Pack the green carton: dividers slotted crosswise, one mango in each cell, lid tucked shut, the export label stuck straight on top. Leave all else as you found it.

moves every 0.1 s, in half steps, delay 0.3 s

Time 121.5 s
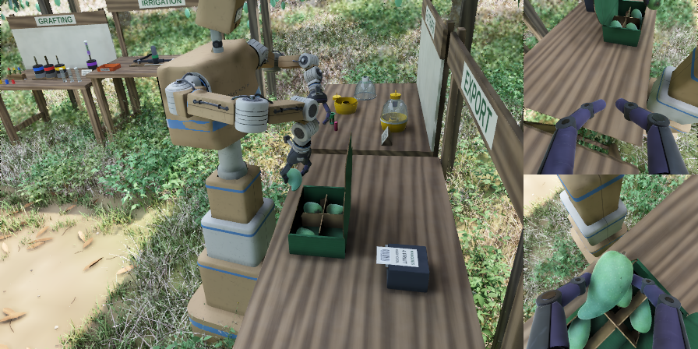C530 R511690576482593533585498552053t500465646i500535647e481607524 L549685686505569428400500493014t500515646i500485647e499634763

R511496480495498496500
R525496459491496493500
R539496439486494489500
R546496426482492488500
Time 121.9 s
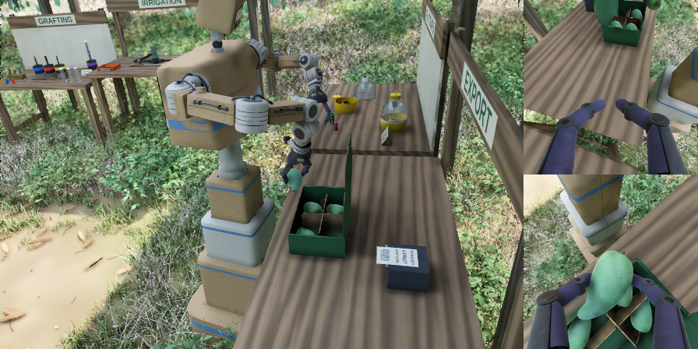C530 R511690576482593533585498552053t500465646i500535647e481607524 L549685685505569428400500493014t500515646i500485647e499634764

R552496421478490485500
R555498418477486481500
R553502417478484480500
R552506416478482480500
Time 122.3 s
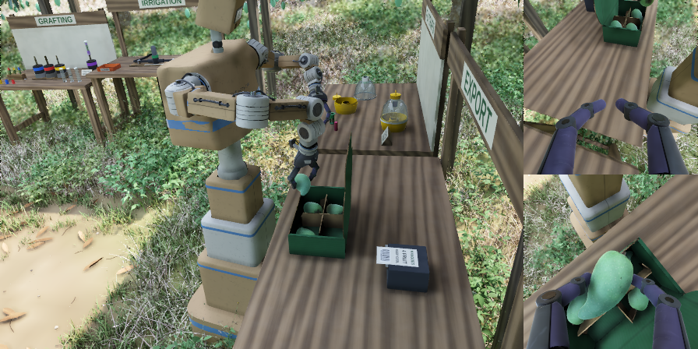C530 R520690563488597522582497557053t500465646i500535647e483603526 L549685685505569428400500493014t500515646i500485647e499634764

R549512419482484483500
R545516424486488486500
R532524444492494491500
R519528464496496492500
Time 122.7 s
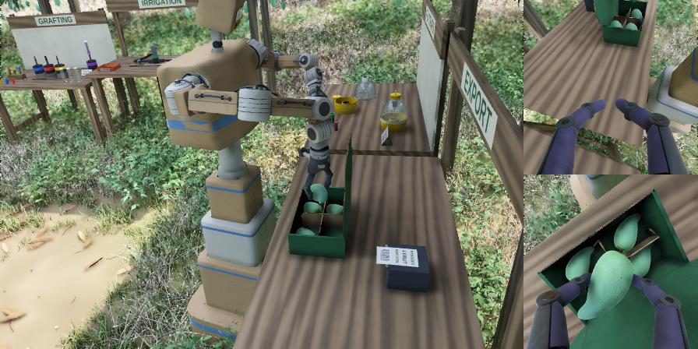C530 R532692545499600507575496566053t500465646i500535647e484602528 L549685685505569428400500493014t500515646i500485647e499634764

R505520484
hold
R496498499
hold
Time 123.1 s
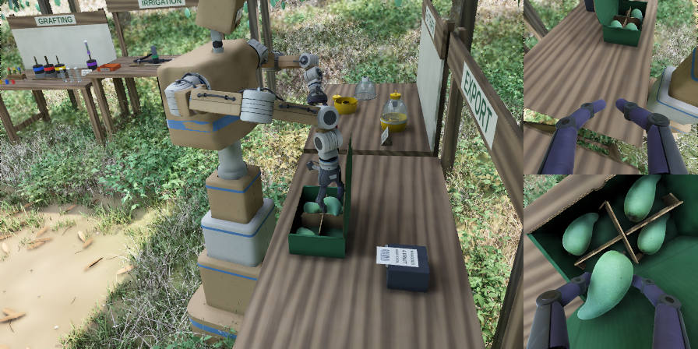C530 R539697535505600502571495570053t500465646i500535647e485605529 L549685685505569428400500493014t500515646i500485647e499634764

R497500500
R500514500
R500532500
R499546502
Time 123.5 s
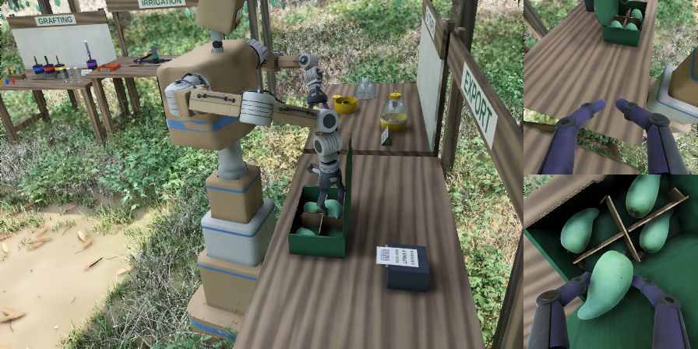C530 R539697535505600502571495570053t500465646i500535647e485605529 L549685685505569428400500493014t500515646i500485647e499634764

R499552502500500500500
R497554500
R497554500
R496546499
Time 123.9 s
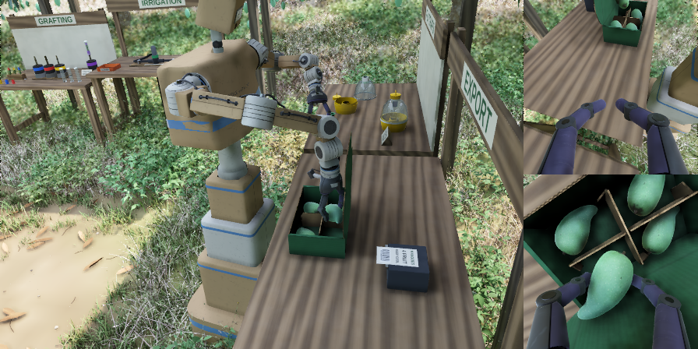C530 R540705535505600502571495570053t500465646i500535647e487612532 L549685685505569428400500493014t500515646i500485647e499634764

R497538500
R496530499
R497526500
R498512499
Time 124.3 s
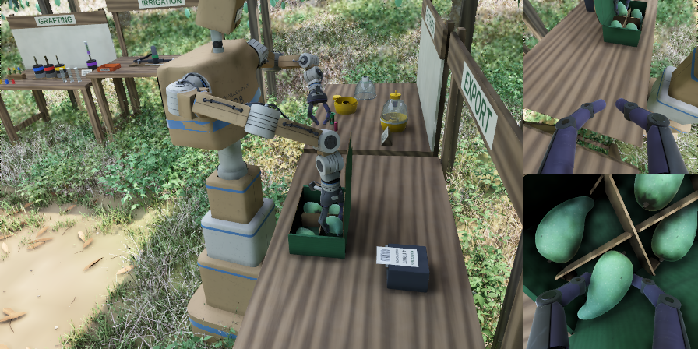C530 R540716535505600502571495570053t500465646i500535647e488619536 L549685685505569428400500493014t500515646i500485647e499634764

hold
hold
hold
Rt500506499i500490498
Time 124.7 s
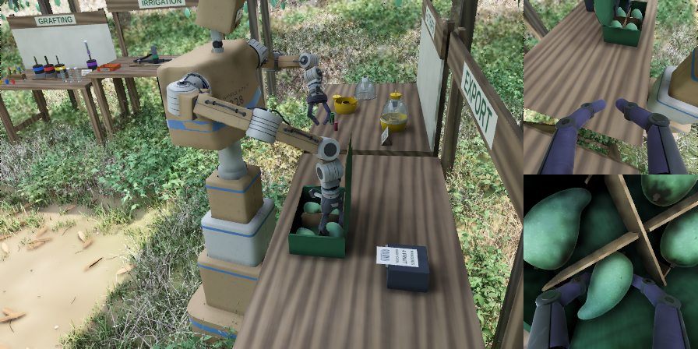C530 R540721535505600502571495570053t500465646i500535647e489623539 L549685685505569428400500493014t500515646i500485647e499634764

Rt500499500i500499500
Rt500498500i500502500
Rt500496500i500504500
Rt500496500i500505500
Ri500504500
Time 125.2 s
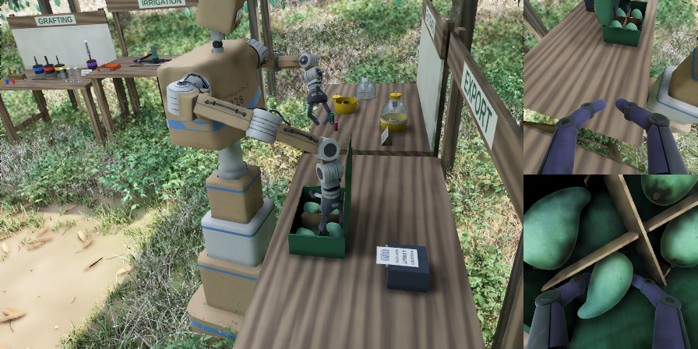C530 R540721535505600502571495570056t500463646i500536647e489623539 L549685685505569428400500493014t500515646i500485647e499634764

hold
hold
hold
hold
R494472501e502474488 L514494483496494499500t500512500i500488500
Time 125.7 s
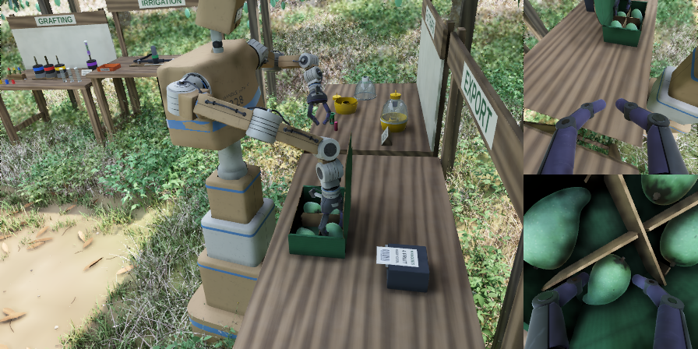C530 R540721535505600502571495570064t500459646i500540647e489623539 L549685685505569428400500493014t500515646i500485647e499634764

R494444501 L531492464488488498500t500513500i500487500
R494422498 L551492446484482498500
R493418499502502501500 L561492433482478496500
R478420503502512504500 L567492425481478495500
R460428509503522505500 L567492423481482495500
R453442508508532506500 L568494421485486496500
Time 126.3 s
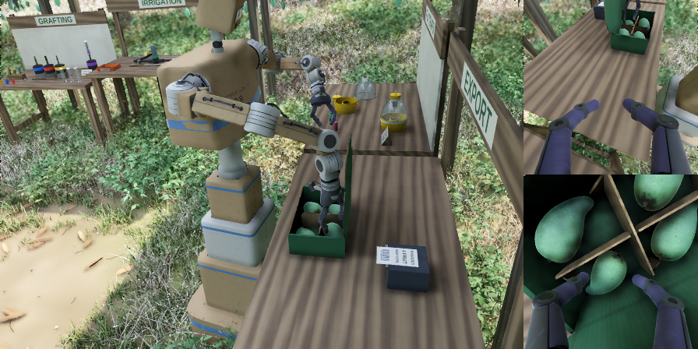C530 R540710535505600502571495570065t500459646i500540647e487612532 L557684677512563424401499484038t500528646i500473647e504639760

R457460506513534510500 L566494420488488496500
R468474502516536512500 L566494420491488495500
R474480500517534511500 L565494421491488495500
R478484498518534509500 L564494423492490497500
